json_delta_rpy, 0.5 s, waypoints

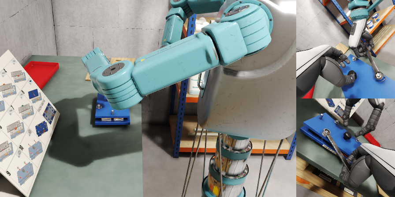R 402 -80 41, 0 0 -100, 97 25 0, 0, tips 18 39 106, 19 52 107, 7 44 68. L 475 2 109, 1 -22 -98, -13 97 -21, 35, tips 17 -23 123, 25 -73 126, 5 -74 125. Base. Camera 52 929 635, 26 -84 -49, -95 -32 5

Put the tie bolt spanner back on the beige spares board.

{"right": {"position": {"x": -0.7, "y": 0.4, "z": -0.2}, "rotation": {"roll": 0.0, "pitch": 0.0, "yaw": -0.2}, "thumb": {"thumb_x": 0.1, "thumb_y": 1.7, "thumb_z": -1.0}, "index": {"index_x": 0.0, "index_y": -1.3, "index_z": 0.0}, "middle": {"middle_x": 0.0, "middle_y": 0.0, "middle_z": 0.1}}, "left": {"position": {"x": -38.3, "y": 16.9, "z": -0.4}, "rotation": {"roll": 5.6, "pitch": 6.7, "yaw": 37.5}, "grip": 0.40, "thumb": {"thumb_x": -1.1, "thumb_y": 2.9, "thumb_z": 0.4}, "index": {"index_x": -1.3, "index_y": -0.6, "index_z": -0.2}, "middle": {"middle_x": 0.5, "middle_y": 0.2, "middle_z": 0.0}}}
